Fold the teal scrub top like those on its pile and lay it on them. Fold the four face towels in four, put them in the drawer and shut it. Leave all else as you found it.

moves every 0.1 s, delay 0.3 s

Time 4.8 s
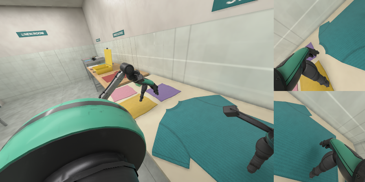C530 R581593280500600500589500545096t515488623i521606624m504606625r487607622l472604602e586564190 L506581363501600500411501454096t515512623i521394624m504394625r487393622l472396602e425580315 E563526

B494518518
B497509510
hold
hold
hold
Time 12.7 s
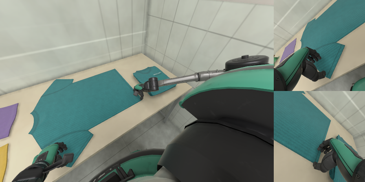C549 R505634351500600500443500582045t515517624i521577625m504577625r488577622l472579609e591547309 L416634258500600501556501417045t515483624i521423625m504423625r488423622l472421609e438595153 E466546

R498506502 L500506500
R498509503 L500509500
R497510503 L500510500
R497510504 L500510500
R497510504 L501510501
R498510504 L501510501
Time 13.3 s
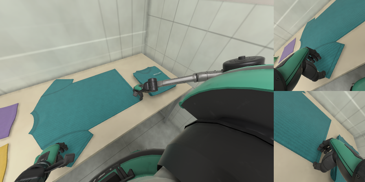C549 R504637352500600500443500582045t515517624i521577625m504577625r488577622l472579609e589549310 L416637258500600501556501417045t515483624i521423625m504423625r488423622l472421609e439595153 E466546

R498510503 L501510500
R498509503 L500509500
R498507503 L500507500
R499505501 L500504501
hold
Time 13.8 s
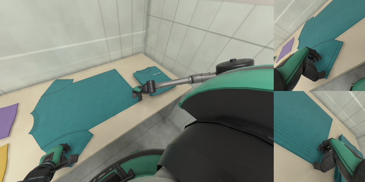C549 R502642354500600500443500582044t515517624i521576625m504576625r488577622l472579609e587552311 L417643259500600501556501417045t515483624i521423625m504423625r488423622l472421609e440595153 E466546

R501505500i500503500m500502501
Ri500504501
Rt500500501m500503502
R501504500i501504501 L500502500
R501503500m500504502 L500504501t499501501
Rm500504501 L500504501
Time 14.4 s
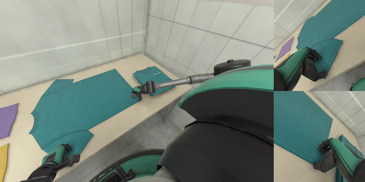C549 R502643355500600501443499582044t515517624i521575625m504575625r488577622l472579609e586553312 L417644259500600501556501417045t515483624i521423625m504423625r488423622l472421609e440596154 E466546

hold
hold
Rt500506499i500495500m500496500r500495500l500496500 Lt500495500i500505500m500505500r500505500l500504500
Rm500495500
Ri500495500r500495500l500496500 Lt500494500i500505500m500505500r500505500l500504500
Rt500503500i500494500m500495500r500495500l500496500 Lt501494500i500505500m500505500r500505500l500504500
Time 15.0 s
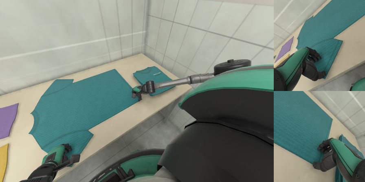C549 R502642355500600501443499582045t515517625i521577625m504577625r488577622l472579609e586553312 L417644259500600501556501417045t515483625i521424625m504423625r488423622l472421609e440596154 E466546

Rt500503500m500496500r500495500l500496500 Lt501494500i500505500m500505500r500505500l500504500
Ri500494500m500496500r500495500l500495500 Lt501494499i500505500m500505500r500505500l500505500
Rt500503500i500494500m500496500r500495500l500495500 Lt501493499i500505500m500505500r500505500l500505500
Rt500503500i500494500m500496500r500495500l500495500 Li500505500m500505500r500505500l500505500
Rt500503500i500494499m500496500r500495500l500494500 Lt500496500i500505500m500505500r500505500l500506500
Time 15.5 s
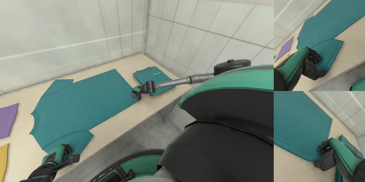C549 R502642355499600501443499582031t515524624i521570626m504569625r488568622l472572609e586553312 L417644259500600501556500417032t514479625i521432625m504431625r488432622l472428609e440596154 E466546

Rt499504500i500494499m500496500r500495500l500494500 L500504499t500497500i500505500m500505500r500505500l500506500
Rt499504500i500495500m500496500r500495500l500494500 Lt500496500i500506500m500505500r500505500l500506500
Rt500504500m500496500r500494500l500494500 Lt500496500i500506500m500505500r500505500l500506500
Rt500504500i500496500m500496500r500494500l501494500 Lt500496500i500506500m500505500r500505500l500506500
Rt500504500i500495500m500496501r500494500l501494500 Lt500496500i500506500m500505500r500505500l500506500
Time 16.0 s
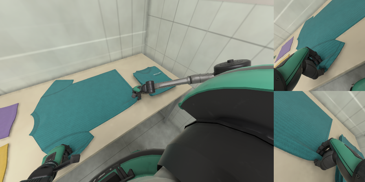C549 R502642355500600501443499582019t515528624i521561625m504563625r488560622l472563609e586553312 L417644259500600501556501417019t515473624i521439626m504439625r488440622l472437609e440596154 E466546

Rt500505500m500496501r500494500l500494500 Lt500495500i500506499m500505500r500506500l500506500
Rt500505500i500496500m500496500r500494500l500494500 Lt500495500i500507499m500505500r500506500l501506500
Rt500505500i500495500m500495500r500495499l500495500 Lt500495500i500506499m500505500r500506500l501505500
Rt500506500i500495500m500495500 Lt500494500i500505499m500505500
Rt500507499i500494499m500495500 Lt500494500m500505500
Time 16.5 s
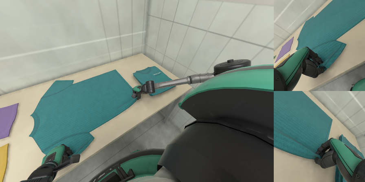C549 R502642355500600501443499582007t515534625i521555625m504557625r487551622l472553610e586553312 L417644259500600501556501417005t515467624i521448626m504446625r488448622l472447610e440596154 E466546

Rt500508499i500494498m500495499r500499500 Lt502485495i499508497m500504498
Rt500504499i500498499m500494499 Lt503472488i498516493m501507496
Rt500510497i499495498m500498499 Lt505462481i497521489m501510494
Rt502523491i498488495m500495497
Rt504535483i498481492m500492495
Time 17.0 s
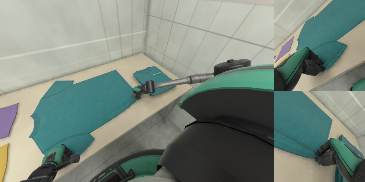C549 R502642355500600501443499582000t515536626i522552626m504551626r487547621l472549610e586553312 L417644259500600501556501417000t515465625i521451625m504451625r488453622l473451610e440596154 E466546

Rt505538480i498479490m501490494 Li497522489
Rt505537481m501490495
hold
hold
Rt505537481i497479490
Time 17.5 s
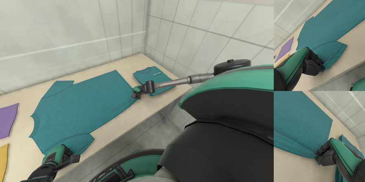C549 R502642355500600501443499582000t515538625i521551626m504551625r487547621l472549610e586553312 L417644259500600501556501417000t515463625i522450626m504451625r488453622l473451610e440596154 E466546

hold
hold
Rt504537481
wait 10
R501500499 L499499499
R501495499 L499494499
R501491500 L499488499
R501487500 L500484499e495497499
R502487500 L501485498e495497499
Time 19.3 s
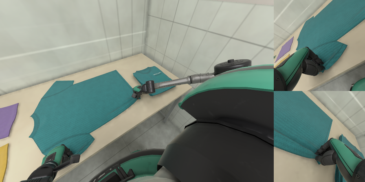C549 R502641354500600500443500582000t516540625i523552626m503549625r487547621l472549610e587552311 L417643258500600501556500417000t515463625i522450626m504451625r488453622l473451610e440595153 E466546

R501490500i496477489 L501487498
R501495500 L500493499
hold
hold
hold
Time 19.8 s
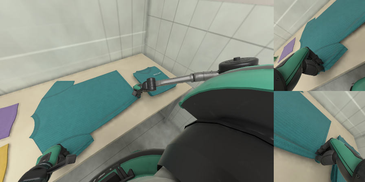C549 R503636354500600500443500582000t515541625i522552626m503549625r487547621l472549610e589550311 L417636258500600501556501417000t515463625i522450626m504451625r488453622l473451610e438595153 E466546

hold
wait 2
B498500500
B490500500
B476500500
B462500500
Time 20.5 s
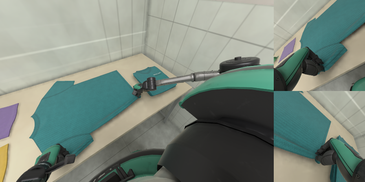C549 R503636354500600500443500582000t515541625i522552626m503549625r487547621l472549610e589549310 L417636258500600501556501417000t515463625i522450626m504451625r488453622l473451610e438595152 E466546

B451500500
B444500501
B442500501
B445500500
B452500500
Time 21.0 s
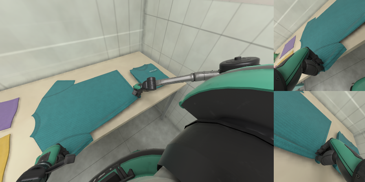C549 R503636354500600500443500582000t515541625i522552626m503549625r487547621l472549610e588549311 L416636258500600501556501417000t515463625i522450626m504451625r488453622l473451610e438595153 E466546

B462500500
B475500500
R498501502
hold
hold
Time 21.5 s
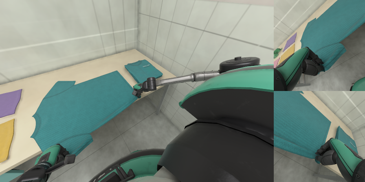C548 R502636355500600501443499582000t515541625i522552626m503549625r487547621l472549610e587550312 L416636259500600501556501417000t515463625i522450626m504451625r488453622l473451610e437595154 E466546

hold
hold
hold
hold
hold
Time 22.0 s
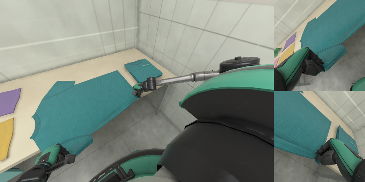C549 R503636354500600500443500582000t515541625i522552626m503549625r487547621l472549610e588549311 L416636258500600501556501417000t515463625i522450626m504451625r488453622l473451610e438595153 E466546

hold
hold
hold
hold
hold
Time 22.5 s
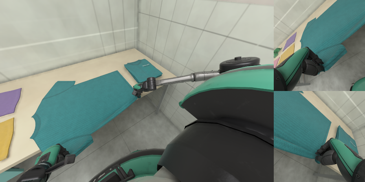C549 R503636354500600500443500582000t515541625i522552626m503549625r487547621l472549610e589549310 L417636258500600501556501417000t515463625i522450626m504451625r488453622l473451610e438595152 E466546

hold
R499498501499500499500 L497491504
R498496502498500499500 L495481507
R497495504497500498500 L494477510499500499500
R497495504497500498500 L492477511
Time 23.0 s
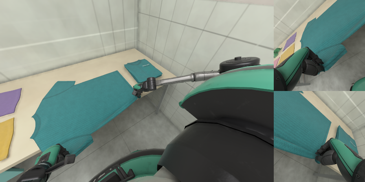C549 R503636354501600500443501582000t515541625i522552626m503549625r487547621l472549610e588549311 L416635259500600501556501417000t515463625i522450626m504451625r488453622l473451610e438595153 E466546

R497495505497500498500 L491477513
R497496505497500498500 L490477515499500500500
R496495505497500498500 L489477516
R496495506497500497500 L488478518499500499500
R496496506496500497500 L486479520499500499500
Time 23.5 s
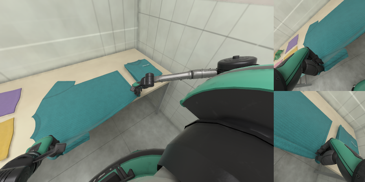C549 R501633357504600494444508582000t515541625i522552626m503549625r487547621l472549610e586549312 L411621266501600499557499418000t515463625i522450626m504451625r488453622l473451610e431600164 E466546

R495496507496500497500 L485480522499501500500
R495497507496500498500 L484482523499500500500
R495497508497500498500 L483484525499500499500
R495497508497500497500 L482487526
R494498508496500497500 L481490527499500500500
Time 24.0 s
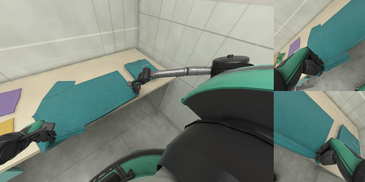C549 R499632360509599486444516581000t515541625i522553626m503549625r487547621l472549610e582550315 L403611278502600497557497418000t515463625i522450626m504451625r488453622l473451610e423602182 E466546

R494499509496500497500 L481494528
R494500509497500497500 L480497529499500500500
R494500508497500498500 L480500529
R494501509496500498500 L480503529500500499500
R494502509496500497500 L481507528
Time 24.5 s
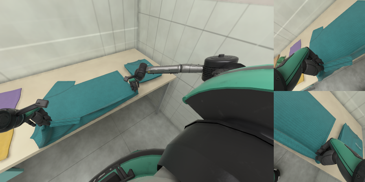C549 R496631364514597480445525580000t515541624i522553626m503549625r487547621l472549610e575552319 L393607293503600495556494418000t515463625i522450626m504451625r488453622l473451610e416599201 E466546

R493502508497500497500 L481511527500500500500
R494502508497500497500 L481514526
R495503508496500498500 L482517525500499500500
R495504507496500498500 L483519524499499500500
R495505506497500497500 L484521523
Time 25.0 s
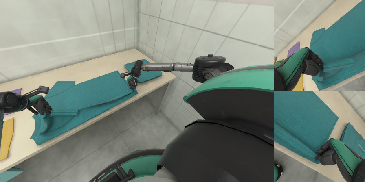C549 R493632368519595474447532578000t515541624i522553626m503549625r487547621l472549610e567554322 L384612307505600493556492417000t515463625i522450626m504451625r488453622l473451610e413594214 E466546

R495505506497500497500 L486523521500500500500
R496505506497500498500 L487524518
R497504505497500498500 L488524517500500500500
R497504504497500498500 L489525515
R497505504497500498500 L491525514500500500500e497490511
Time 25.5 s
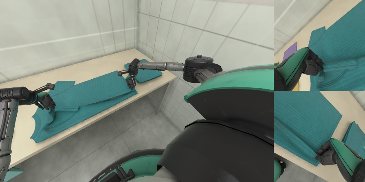C549 R490635372523591466448541575000t515541624i522553626m503549625r487547621l472549610e559556324 L375625319506599491556489418000t515463625i522450626m504451625r488453622l473451610e413590224 E466546

R497505504498500498500 L492525512e494488510
R497504503498500498500 L491524510e497490511
R498504502498500498500 L493522508500499500500
L496514504
hold
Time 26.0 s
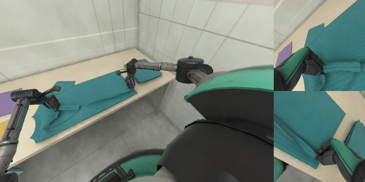C549 R489637374526589462450546573000t515541624i522553626m503549625r487547621l472549610e552558324 L370637326507599490556488418000t515463625i522450626m504451625r488453622l473451610e411584231 E466546

R501500500500500500500
hold
hold
L500500500
hold
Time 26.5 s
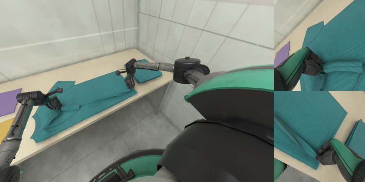C549 R489638374527588461450548573000t515541624i522553626m503549625r487547621l472549610e550558325 L370640327507599490557488418000t515463625i522450626m504451625r488453622l473451610e412582234 E466546

R500499500t504533483i497478490m502493496r500501500l500501500 Lt505467483i497520490m501508495r500499500l499499500
Rt502517492i499493497m501502499r499509501l499506500 Lt502482492i499505497m500498498r499492500l499495500
Rt500492499i499509499m501511500r499518501l498519501 Lt501504499i499489501m500486501r499483501l498481501
Rt499480500i499518499m501516500r500519500l499521500 Lt500516501i499480500m500481501r500479501l500477500
Rt500478501i499518499m501520501l501514499 Lt500520501i499480499m501485500r501487500l501485499
Rt500486501i500512500m500513501r501509499l501507499 Lt500513501i500487499m500489500r501492499l501493499
Rt500496500i500503500m500506500l501505499 Lt500504500i500496500m500495500r500495499l501496499
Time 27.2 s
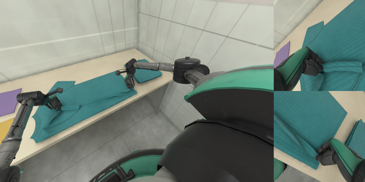C549 R489638374527588461450548573003t515539623i521558626m504557624r487560622l470562611e550558325 L370640327507599490557488418005t515463623i521443626m504442625r487441623l471438611e412582233 E466546

hold
Rt500501500m500499500l501502500 Lt500499500i500501500
hold
hold
hold
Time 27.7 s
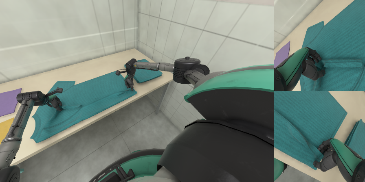C549 R489638374527588461450548573036t515522624i521572626m504572625r488572621l472575609e550558325 L370640327507599490557488418035t515478625i521428625m504428625r487428622l473425609e412582233 E466546

R499500501 L499500501
R498500504502500502500 L498500503502500501500
R496499506504500503500 L496499506503500502500
R495499507506500504500 L495499507504500503500
R494499508507500505500 L495498509504501503500
R494500508507500505500 L494499509504500503500
R493499509507500505500 L493498510505500503500
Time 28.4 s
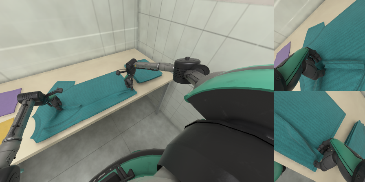C549 R487638376525590464449543574035t515522624i521572626m504572625r488572621l473575609e551558325 L368640329505600493557492418035t515478625i521428625m504428625r487427622l473425609e412582234 E466546

R493499510508500505500 L493499510505500503500
R493499511508500506500 L493499510505500504500
R493500511508500506500 L493498511506500504500
R493500510508500506500 L493495510505500503500
R492500510508500506500 L495489507
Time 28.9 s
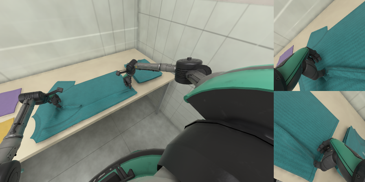C549 R484638382516596478446527579035t515522624i521572626m504572625r488572621l473575609e553559324 L365640334499600501556502417035t515478625i521428625m504428625r487427622l473425609e412580237 E466546

R492496511508500506500 L497484504501500501500
R493488511507500505500 L497482503501500501500
R493482510506500503500 L497484503
R493480509504500503500 L498485503
R493482509503500503500 L499487503501500500500
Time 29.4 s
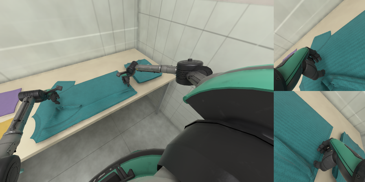C549 R479637388505600492443510582035t515522624i521572626m504572625r488572621l473575609e554559324 L362635339495600507556509418035t515478625i521428625m504428625r487427622l473425609e412577238 E466546

R495484508503500502500 L498488502
R496487506503500501500 L498490502
R498493503
hold
hold
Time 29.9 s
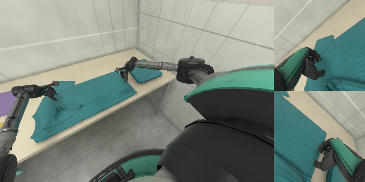C549 R475627394500600500443501582035t515522624i521572626m504572625r488572621l473575609e554557324 L360627341495600508556510418035t515478625i521428625m504428625r487427622l473425609e411576239 E466546

R505501493502500502500 L505501494501500501500
R510502486505500504500 L510503487503500502500
R513502481506500504500 L514504482504500503500
R514502478506500505500 L516504480505500503500
R516503476507500506500 L517506479505500503500
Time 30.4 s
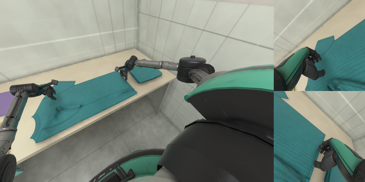C549 R477627392499600502443498582035t515522624i521572626m504572625r488572621l473575609e560557323 L362627339494599509556511418035t515478625i521428625m504428625r487427622l473425609e411581234 E466546

R517505475508500506500 L517507478505500503500
R516505475507500505500 L517509480504500503500
R513506476506500505500 L514512483504500503500
R503507482504499504500e513518485 L509512488503500502500
R500509491502499502500e508535479 L504510494
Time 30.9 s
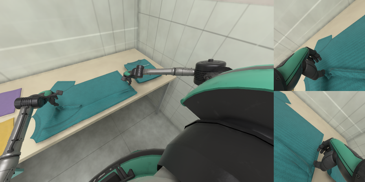C549 R485629379489598517444479581035t515522624i521572626m504572625r488572621l473575609e576557317 L371630328487597519555523420035t515478625i521428625m504428625r487427622l473425609e414594217 E466546

R502510496501500501500e505543473 L502509497501500500500e499502495
R502510497501500501500e501544470 L502510497
R506510498501501501500e497546464 L502510497501500501500
R509513497502501501500e490551454 L503512495
R509515496502501501500e484550451 L504513494502500501500
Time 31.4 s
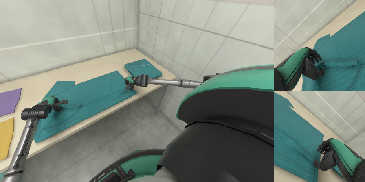C549 R486632374484596522444473579035t515522624i521572626m504572625r488572621l473575609e580574305 L373635324485596522555527421035t515478625i521428625m504428625r487427622l473425609e416597211 E466546

R507511497e487531467 L502509497
R502505499501501500500e494511487 L501504499
hold
R499500500
hold
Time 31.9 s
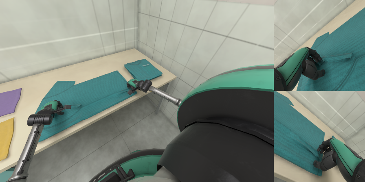C549 R490638373483596524446471579035t515522624i521572626m504572625r488572621l473575609e575592287 L374641322483595525554530421035t515478625i521428625m504428625r487427622l473425609e418599209 E466546

hold
hold
R499498500 L500499500
hold
R500499499
hold
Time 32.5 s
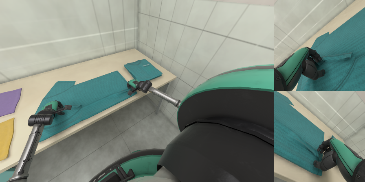C549 R489639372483595524446470579035t515522624i521572626m504572625r488572621l473575609e575593287 L375641322483595525554530421035t515478625i521428625m504428625r487427622l473425609e418599209 E466546

R500500500
hold
hold
B502500500
B503500500
L499500500 B504500500
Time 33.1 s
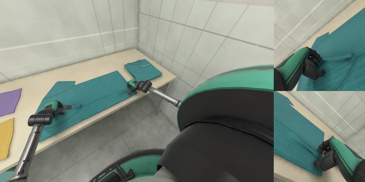C549 R489638372483595524446470579035t515522624i521572626m504572625r488572621l473575609e575592287 L375641322483595525554530421035t515478625i521428625m504428625r487427622l473425609e418599209 E466546

B505500500
B506500500
B507500500
B508500500
B508500500
